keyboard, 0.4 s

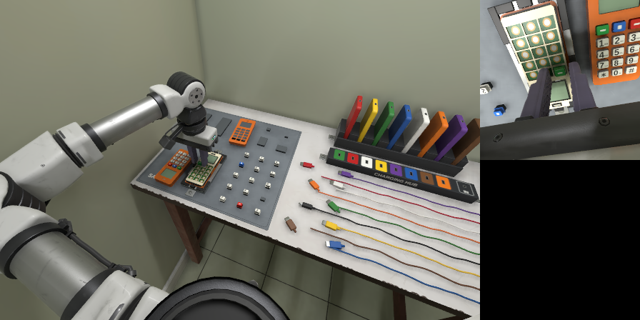R -118 476 437, 0 100 0, -92 0 38, 22. Base. Camera 513, 0 74 68, 100 0 0

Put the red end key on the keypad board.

> d33 r12 s38
